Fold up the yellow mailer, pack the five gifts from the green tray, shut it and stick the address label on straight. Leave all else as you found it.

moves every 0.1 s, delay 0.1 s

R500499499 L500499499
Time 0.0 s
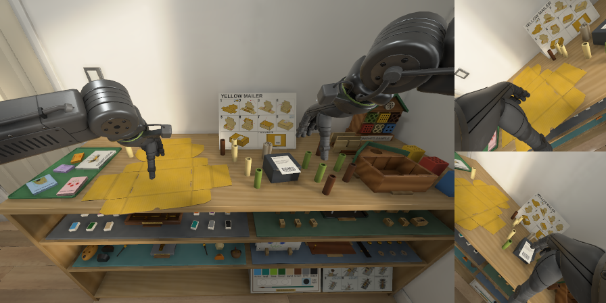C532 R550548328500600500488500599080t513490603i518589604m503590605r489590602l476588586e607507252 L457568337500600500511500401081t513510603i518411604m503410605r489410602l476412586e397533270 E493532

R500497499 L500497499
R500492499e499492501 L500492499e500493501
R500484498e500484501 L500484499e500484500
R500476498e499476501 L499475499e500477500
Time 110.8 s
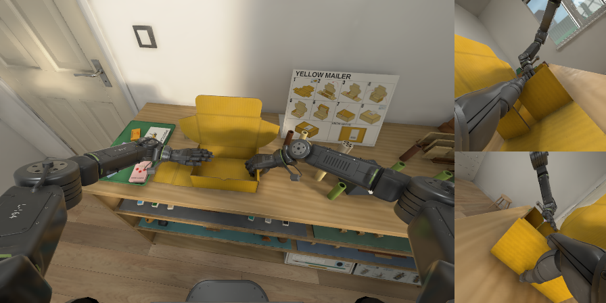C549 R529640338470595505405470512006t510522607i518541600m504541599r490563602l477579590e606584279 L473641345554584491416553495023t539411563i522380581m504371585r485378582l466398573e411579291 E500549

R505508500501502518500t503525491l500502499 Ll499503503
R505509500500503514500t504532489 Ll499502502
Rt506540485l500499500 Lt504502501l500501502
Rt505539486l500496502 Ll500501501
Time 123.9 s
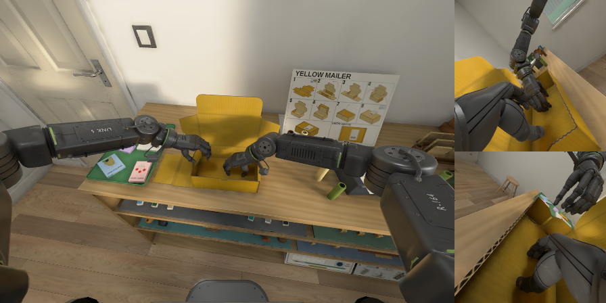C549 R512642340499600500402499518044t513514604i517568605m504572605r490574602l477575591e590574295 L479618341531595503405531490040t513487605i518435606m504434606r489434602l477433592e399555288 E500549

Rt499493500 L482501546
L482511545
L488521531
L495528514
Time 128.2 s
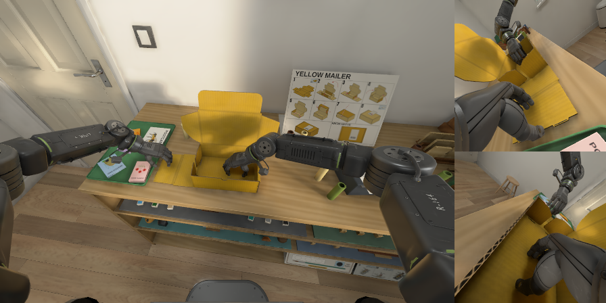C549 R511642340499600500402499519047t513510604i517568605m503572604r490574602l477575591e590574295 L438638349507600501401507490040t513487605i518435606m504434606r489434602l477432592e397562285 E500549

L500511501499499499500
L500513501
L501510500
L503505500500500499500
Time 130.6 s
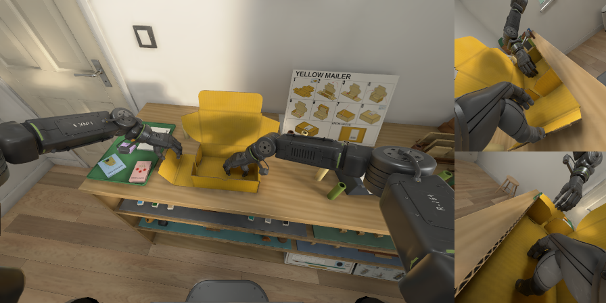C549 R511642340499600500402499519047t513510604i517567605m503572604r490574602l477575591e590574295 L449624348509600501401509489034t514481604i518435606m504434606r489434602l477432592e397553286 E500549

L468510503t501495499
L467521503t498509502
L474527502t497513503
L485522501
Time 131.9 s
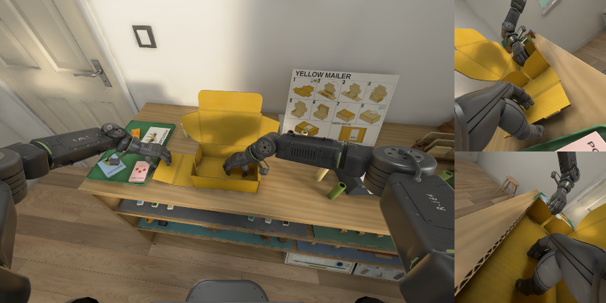C549 R512642340499600500402499519047t513510604i517567605m504572604r490574602l477575591e590574295 L438639349518598502402518488039t513486605i518435606m504434606r489434602l477432592e397565284 E500549

L515494498501500490500
L516485498502500489500
L517478498502500489500
L518476498501500489500
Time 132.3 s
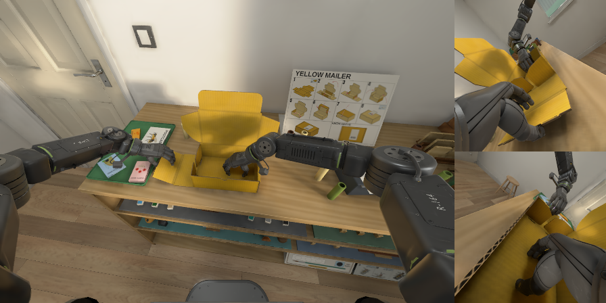C549 R512642340499600500402499519047t513510604i517567605m504572604r490574602l477575591e591574295 L444635348531595504406531489042t512489605i518435606m504434606r489434602l477432592e396567283 E500549

L520477498501500491500t500498500
L523476498501500492500t501498499
L525473497501500494500t501498499
L528470497500500496500
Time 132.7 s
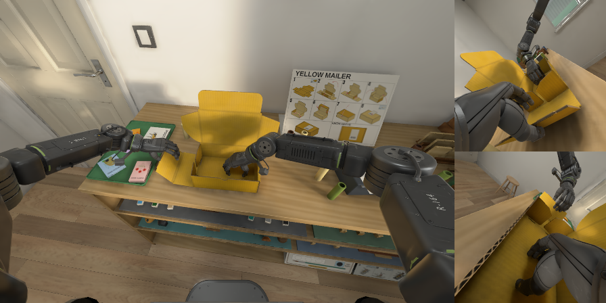C549 R512642340499600500402499519047t513510604i517567605m504572604r490574602l477575591e590574295 L450627348539592505409539489041t512488605i518435606m504434606r489434602l477432592e395566282 E500549

L532469497t501497500
L537470497t501496500
L540473496t501495500
L542478495t501495500e508485511
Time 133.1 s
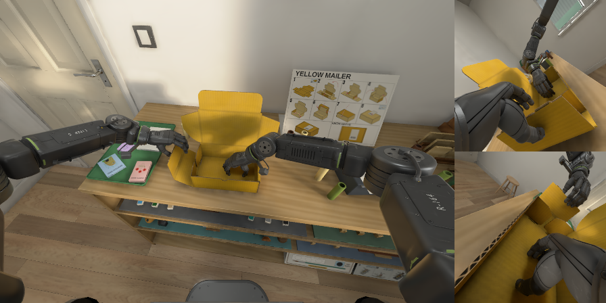C549 R512642340499600500402499519047t513510604i517567605m504572604r490574602l477575591e590574295 L463615346541591505410541489042t512489604i518435606m504434606r489434602l477432592e394560282 E500549

L543484495500500501500t501495500e510486512
L542491496500500503500
L540496496499500504500
L536500497499500505500
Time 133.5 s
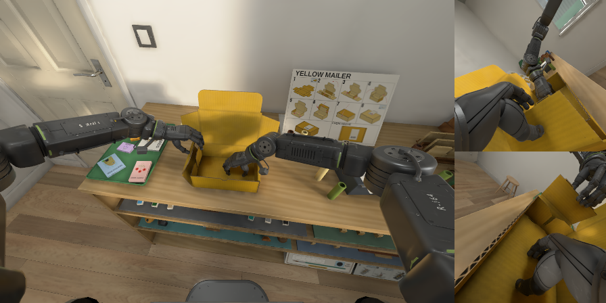C549 R511641340499600500402499519047t513510604i517567605m504572604r490574602l477575591e590574295 L476611345539592504409539489038t513485604i518435606m504434606r489434602l477432592e397555286 E500549

L531502497499500505500
L520502498t501499500
L508501499t501500500
L489496501
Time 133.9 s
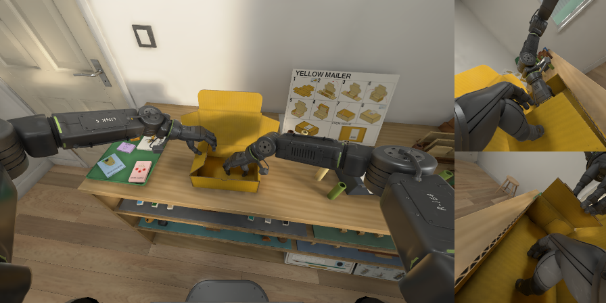C549 R511641340499600500402499519047t513510604i517568605m504572604r490574602l477575591e590574295 L485611344534594503407534488039t513486604i518435606m504434606r489434602l477432592e402552291 E500549

L471492503t501499500
L458491505
L452493505
L451495506
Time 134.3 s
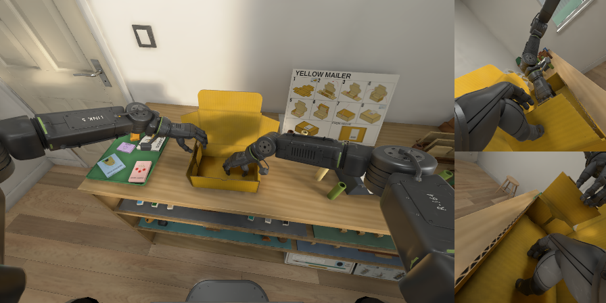C549 R511641340499600500402499519047t513511604i517568605m504572604r490574602l477575591e590574295 L473609345534594504407534489039t513486604i518435606m504434606r489434602l477432592e397552286 E500549

L452494505t500501500
L459488505
L469482504
L483485502
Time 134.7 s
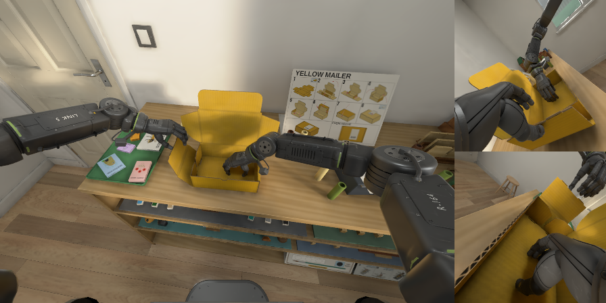C549 R512641340499600500402499519047t513510604i517568605m504572604r490574602l477575591e591574295 L458605347535594504407535489039t513487604i518435606m504434606r489434602l477432592e392551281 E500549

L493492501500500501500
hold
hold
hold
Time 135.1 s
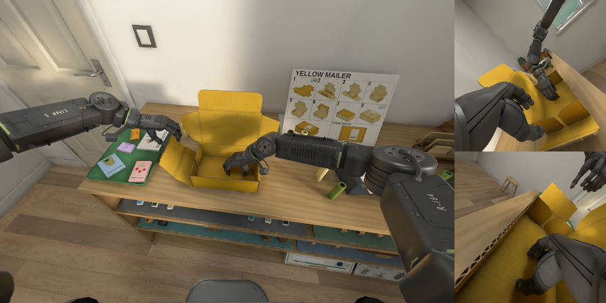C549 R511641340499600500402499519047t513510604i517568605m504572604r490574602l477575591e590574295 L456603347534594504407534489040t513487604i518435606m504434606r489434602l477432592e391550280 E500549

L486502500500503500500t499503500i500497500m500497500r500497500l500497500
L470504500500505500500
L458505500500507500500
L456507500500507499500
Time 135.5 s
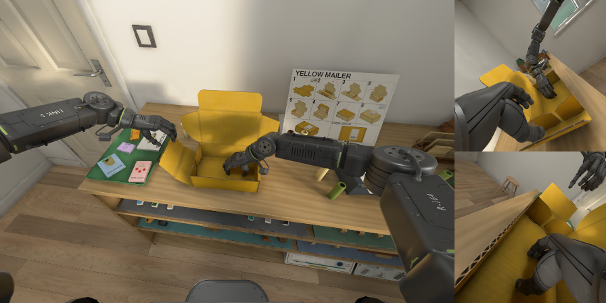C549 R511641340499600500402499519047t513510604i517568605m504572604r490574602l477575591e590574295 L447604347534594502406534493045t512489604i518432606m504432606r489431602l477429592e391552279 E500549

L460513501500506496500t500501500
L466521501500505493500
L478532501500503492500
L490539500500501492500
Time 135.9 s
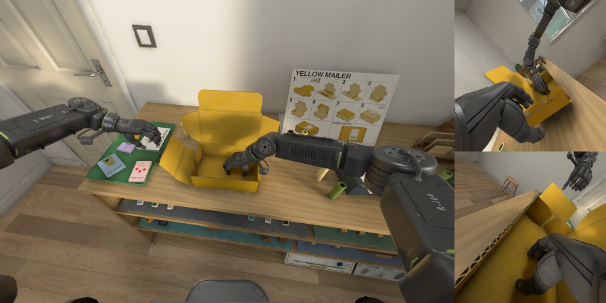C549 R512641340499600500402499519047t513510604i517568605m504572604r490574602l477575591e591574295 L435610347541591500409541499046t512490604i518432606m504432606r489431602l477429592e392558280 E500549

L499538499500500494500
L502529500500500496500
L502517500
hold
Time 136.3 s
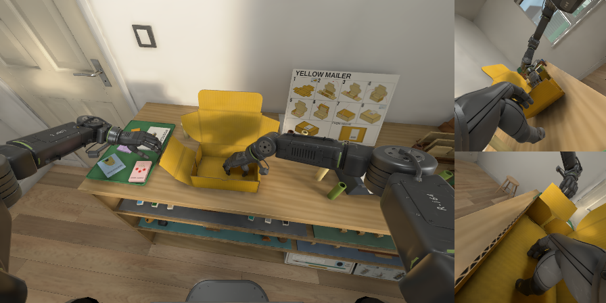C549 R512641340499600500402499519047t513510604i517568605m504572604r490574602l477575591e591574295 L435621347547588500412547500046t512490604i518432606m504432606r489431602l477429592e395564282 E500549

L501502500500500500500
hold
hold
L520500498500500496500e501500500
L539499496500500493500e501501500
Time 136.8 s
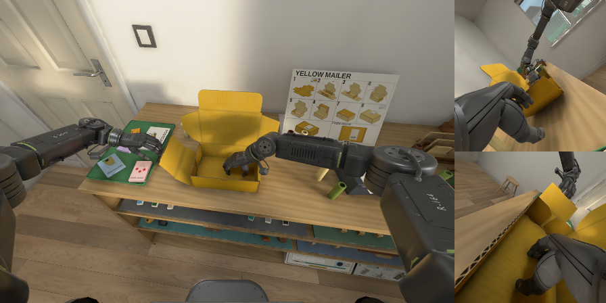C549 R512641340499600500402499519047t513510604i517568605m504572604r490574602l477575591e590574295 L435622347547588500412547500046t512490604i518432606m504432606r489431602l477429592e396566283 E500549

L554498495501500491500e502503501
L558497495501500491500e504505502
L561498494500500491500e507507505
L561500494500500492500
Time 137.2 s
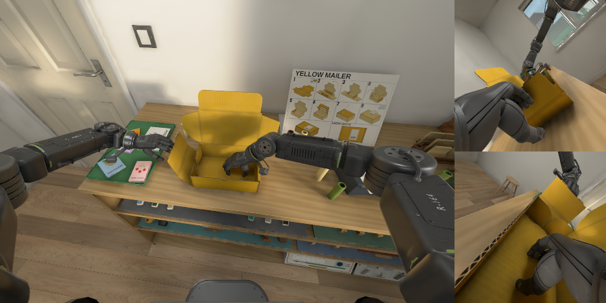C549 R512642340499600500402499519047t513510604i517567605m504572604r490574602l477575591e590574295 L453621346556583500417556500046t512490604i518432606m504432606r489431602l477429592e397567284 E500549

L554503494500500494500
L545505496500500498500
L535508497500500505500
L528511497500500513500i500496500
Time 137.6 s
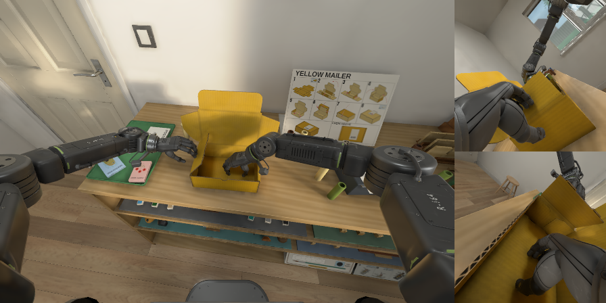C549 R512641340499600500402499519047t513510604i517567605m504572604r490574602l477575591e590574295 L471622344561580500420561500044t512490604i518434605m504432606r489431602l477429592e400569286 E500549

L521514498500500519500
L514516498500500522500i500499500
L508518499500500523500
L505518500500500522500
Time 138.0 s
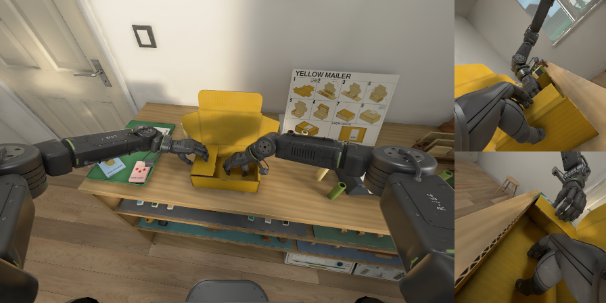C549 R511642340499600500402499519047t513510604i517567605m504572604r490574602l477575591e590574295 L477626343545589500411545500048t512492604i518431605m504431605r489431602l477429592e403565290 E500549

L502516501500500520500t501497500
L500513501500500517500m499501500
L499509501t501497500
hold
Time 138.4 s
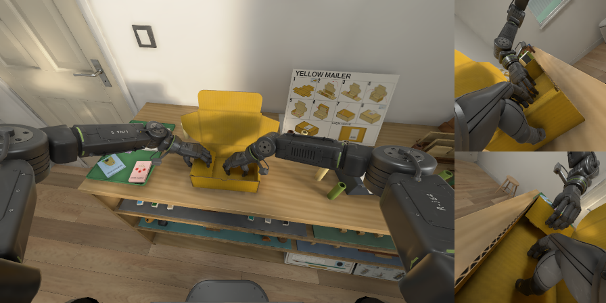C549 R511641340499600500402499519047t513511604i517568605m504572604r490574602l477575591e590574295 L477633343520598500402520500047t513490604i518431605m503430605r489431602l477429592e408557295 E500549

L500502500500500502500t500499500
Lm500502499
hold
L500501501i500503500m501501500r500503500l500502500
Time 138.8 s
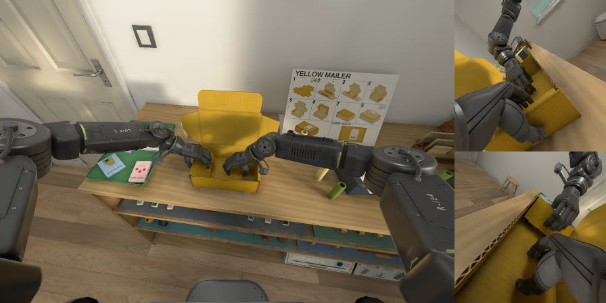C549 R511641340499600500402499519047t513511604i517568605m504573604r490574602l477575591e590574295 L477633343517599500401517500046t513490604i518431605m503431605r489431602l477429592e409557295 E500549

L498503502500503500500i500508500m501500500r500508500l500508500
L496505503500507501500i500512500r500512500l500512500
L494509502t500492499i500503499m500502500r500501500l500503500
L492512502i500500499r500501500
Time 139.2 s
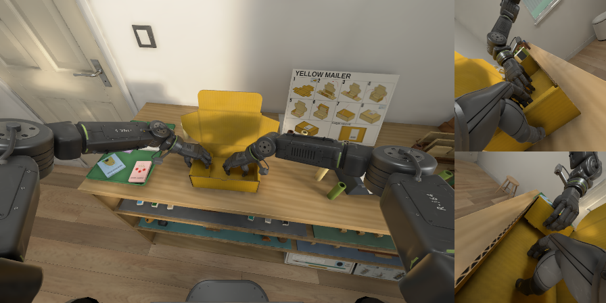C549 R511641340499600500402499519047t513511604i517568605m504573605r490574602l477575591e590574295 L476634344517599499402517505043t513489604i518437606m504431605r489437602l477438592e410558296 E500549

L493513501t500491499i500501499m500504500r500501500l500499500
L496513500t500494500r500501500
L499509500t500494500i500505500m500503500l500503500
L500505500t500494500i500505500m500504500r500502500l500503500
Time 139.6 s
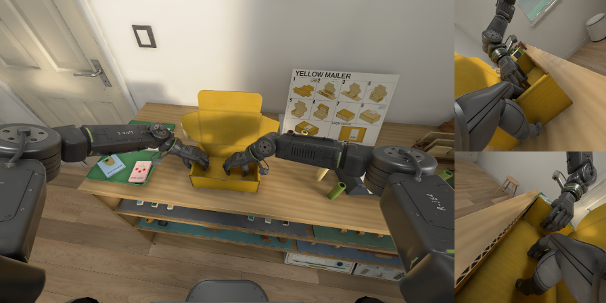C549 R511641340499600500402499519047t513511604i517568605m504573605r490574602l477575591e590574295 L474639344516599499402516506031t513480604i518437605m504435605r489436602l477437592e411561296 E500549

Lt501493499i500506500m500504500l500503500
L500501500t501492498i499507499m500505499l500503500
Lt501491498i499508499m500505500r500502500l500503500
Lt499497501i500506500m500506500r500499500l500493500
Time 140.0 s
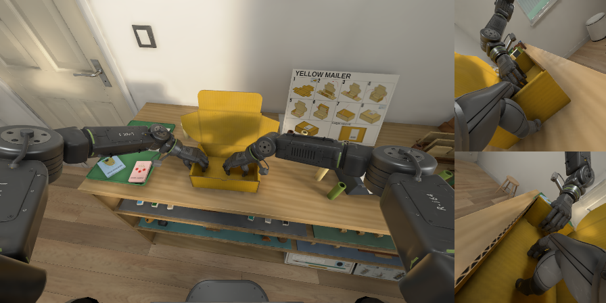C549 R511641340499600500402499519047t513511604i517568605m504573605r490574602l477575591e590574295 L474639344516599499402516506024t513476603i517440605m504439605r489438602l477440592e411561296 E500549

Lt500488501i501508501m500508502l502493500
Lt501487500r500499500l504492499
Lt501486498l502495500
Ll500496500
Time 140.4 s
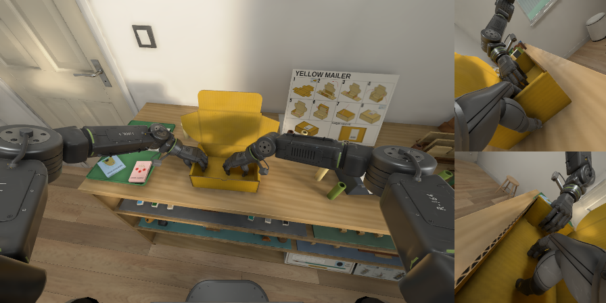C549 R511642340499600500402499519047t513511604i517568605m503573605r490574602l477575591e590574295 L474639344516599499402516506023t513476606i519441607m503440608r489437602l479433592e411561296 E500549

Lt501487497m500508498l499497500
Ll499495500
hold
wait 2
L501500500
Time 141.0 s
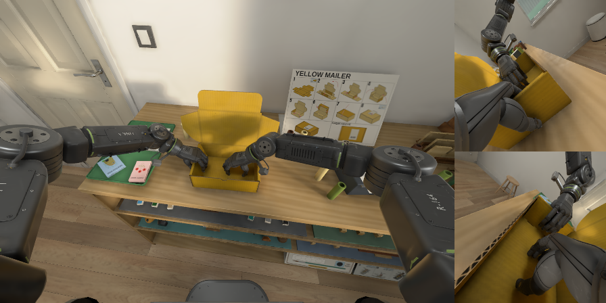C549 R511642340499600500402499519047t513511604i517568605m503573605r490574602l477575591e590574295 L474639344516599499402516506023t513476606i519441607m503440608r489437602l478426592e411561296 E500549

L501496500
L501494500
L501492500
L501491500
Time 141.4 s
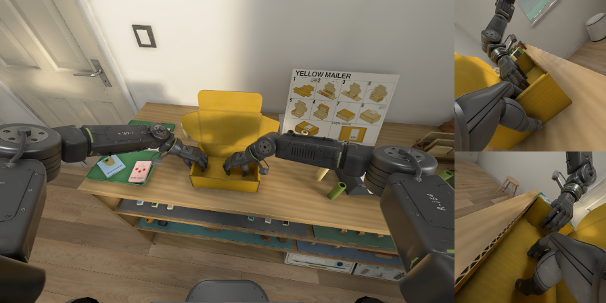C549 R511641340499600500402499518047t513510604i517568605m504572604r490574602l477575591e590574295 L474638344516599499402516506022t513476607i519442607m503441608r489437602l478426592e410560295 E500549

L501493500l499495498
hold
Li500506500
L501498500m500505499
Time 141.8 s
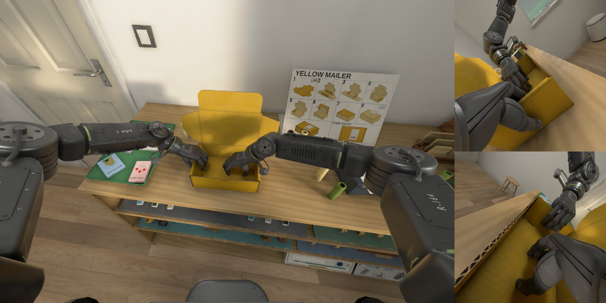C549 R512641340499600500402499518047t513510604i517568605m504572604r490574602l477575591e590574295 L474636344516599499402516506021t513476607i519443607m503443608r489437602l477424591e410559295 E500549

hold
Lt501486497i500506499m500504499
L501500500
L501505500
L501511500
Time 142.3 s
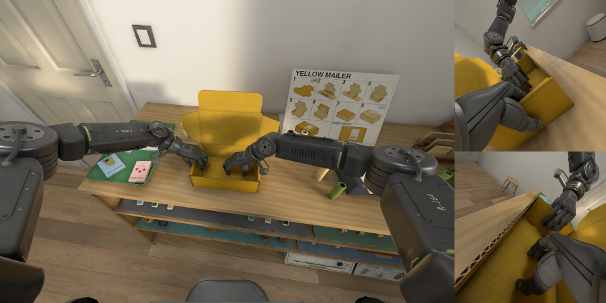C549 R512641340499600500402499519047t513510604i517568605m504572604r490574602l477575591e590574295 L475636344516599499402516506020t513477607i520444608m503443608r489437602l477424591e410559295 E500549

L501515499
L500517499
L500514500
Lt502486497
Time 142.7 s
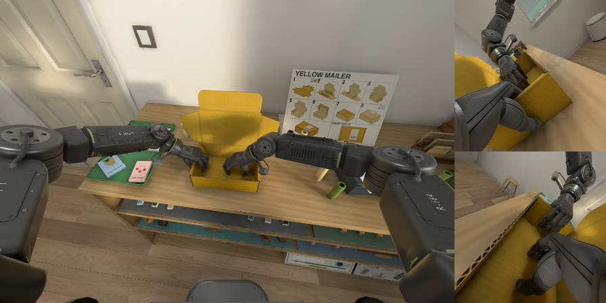C549 R511642340499600500402499519047t512511604i517568605m503573605r490574602l477575591e590574295 L475639344517599499402517506023t512477607i520442608m503441608r489437602l477423591e411561296 E500549

Li499509498
Lm500507498
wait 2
L500505500
L500503500
L500499500
L500495500
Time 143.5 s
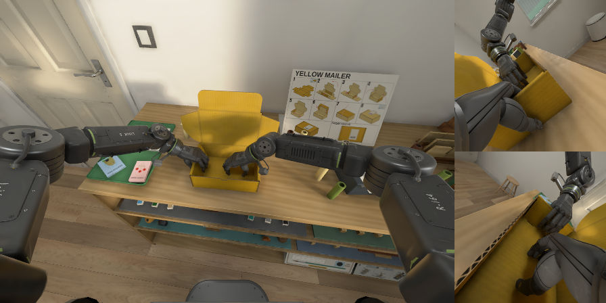C549 R511642340499600500402499519047t512511604i517568605m503573605r490574602l477575591e590574295 L475639344517599499402517506023t512477607i520442608m503441608r489437602l477422591e411561296 E500549

L500493500
L500491500
L500491500
L500493500
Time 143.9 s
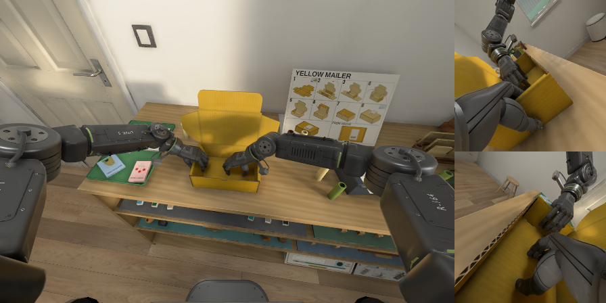C549 R511641340499600500402499518047t513510604i517568605m504572604r490574602l477575591e590574295 L475637344516599499402516506021t513477607i520443608m503442608r489437602l477422591e410559295 E500549

hold
Li499506499
hold
Lm500504499
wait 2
L501504499
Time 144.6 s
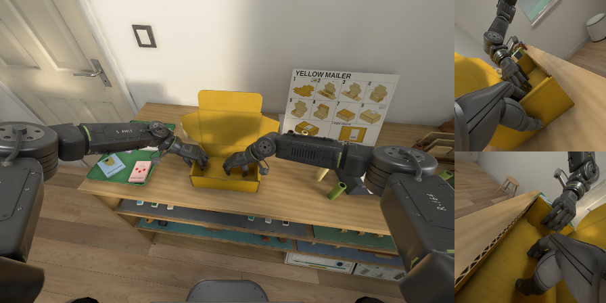C549 R511641340499600500402499518047t513510604i517568605m504572604r490574602l477575591e590574295 L474636344516599499402516506020t513477607i520444608m503443608r489437602l477422591e410559295 E500549

L501510499
L501513499
L500515500
L500514500
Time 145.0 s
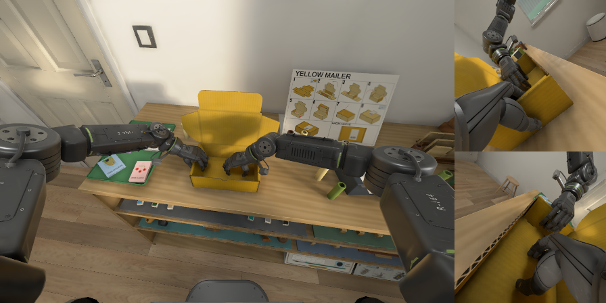C549 R512642340499600500402499519047t512511604i517568605m503573605r490574602l477575591e590574295 L475638344517599499402517506021t512477607i520443608m503442608r489437602l477422591e410560296 E500549

hold
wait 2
L500505500
L500503500
L500499499
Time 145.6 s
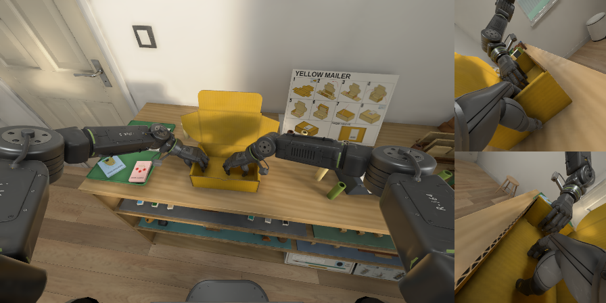C549 R511642340499600500402499519047t512511604i517568605m503573605r490574602l477575591e590574295 L475639344517599499402517506023t512477607i520442608m503441608r489437602l477422591e411561296 E500549

L500495499
L500493499
L500491500
L500491500
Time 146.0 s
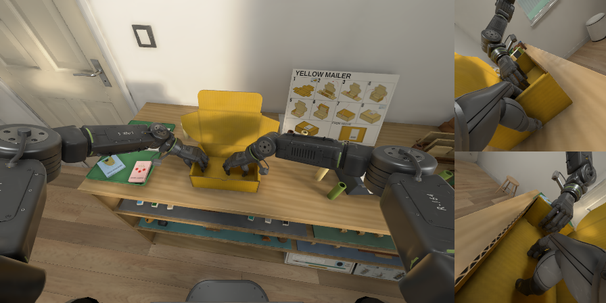C549 R511641340499600500402499518047t513510604i518568605m504572604r490574602l477575591e590574294 L474637344516599499402516506022t512477607i520443608m503442608r489437602l477422591e410560295 E500549

L501493500
hold
Lm500504499
hold
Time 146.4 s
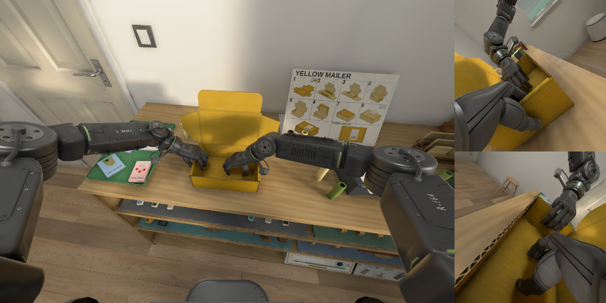C549 R512641340499600500402499518047t513510604i517568605m504572604r490574602l477575591e590574294 L474636344516599499402516506020t513476607i520444608m503443608r489437602l477422591e410559295 E500549

Lm500503499
hold
L501500500
L501505500
L501511500
L501514499
L500516499
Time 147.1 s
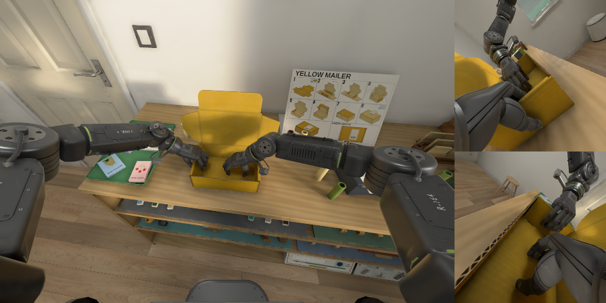C549 R512642340499600500402499519047t512510604i517568605m503572605r490574602l477575591e590574295 L475637344517599499402517506021t512476607i520444608m503442608r489437602l477422591e410560296 E500549

L500514500
hold
hold
Lm500506499
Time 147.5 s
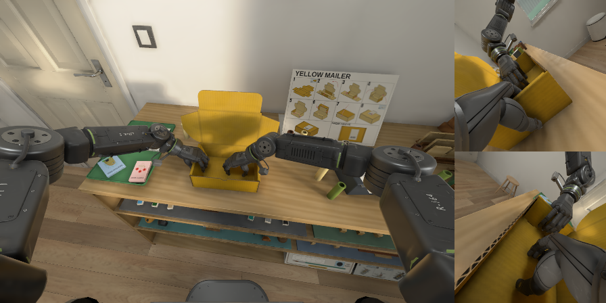C549 R511642340499600500402499519047t512511604i517568605m503572605r490574602l477575591e590574295 L475639344517599499402517506023t512477607i520442608m502441608r489437602l477422591e411562296 E500549

Li499509498
L500507499
L500505499
L500503499
L500499500
L500495500
L500493500
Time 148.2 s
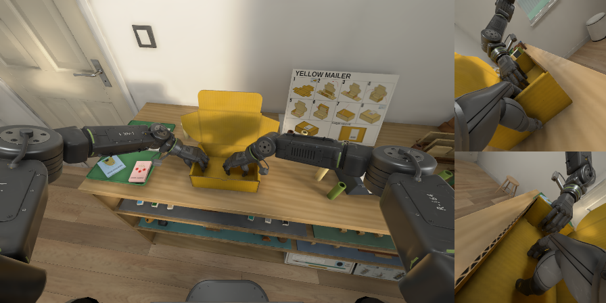C549 R511641340499600500402499519047t513510604i517568605m504572604r490574602l477575591e590574295 L475638344516599499402516506022t512477607i520442608m502441608r489437602l477422591e411561296 E500549

L500491500
L500491499
L500493499
hold
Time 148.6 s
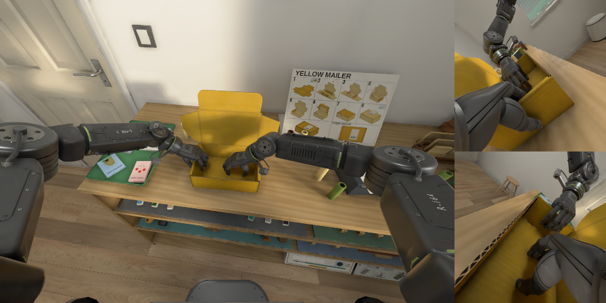C549 R511641340499600500402499518047t513510604i517568605m504572604r490574602l477575591e590574295 L474636344516599499402516506020t512477607i520444608m502443608r489437602l477422591e410559295 E500549

L501498500i499506499
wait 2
L501505500
L501511500
L501514500
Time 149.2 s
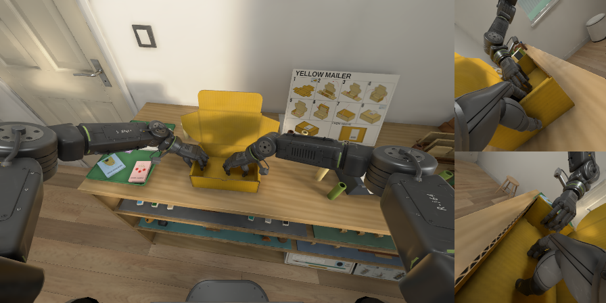C549 R512641340499600500402499518047t513510604i517568605m504572604r490574602l477575591e590574295 L475636344516599499402516506020t513477607i520445608m502443608r489437602l477422591e410559295 E500549

L500516499
L500514500
hold
hold
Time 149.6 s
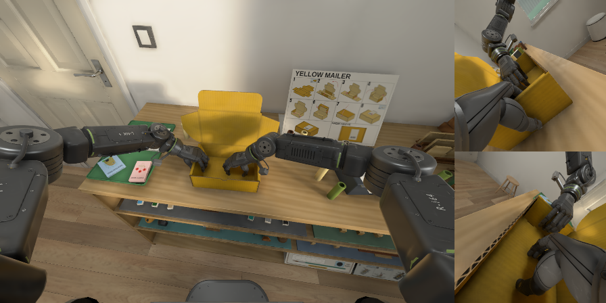C549 R511642340499600500402499519047t512511604i517568605m503573605r490574602l477575591e590574295 L475639344517599499402517506022t512477607i520443608m502442608r489437602l477422591e411562296 E500549

hold
Lt502481494i498508498m501511497l500498499
Lt502477492i498511497m501512497
Lt502473491
Lt502468489
Lt502467488
hold
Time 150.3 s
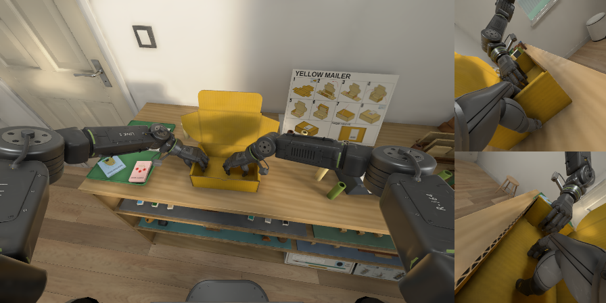C549 R511642340499600500402499519047t512511604i517568605m503572605r490574602l477575591e590574295 L475639345517599499402517506021t512476606i519442608m502441608r489437602l477422591e411562296 E500549

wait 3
L501505499
L501502499
L501499500e502495502
L501495500
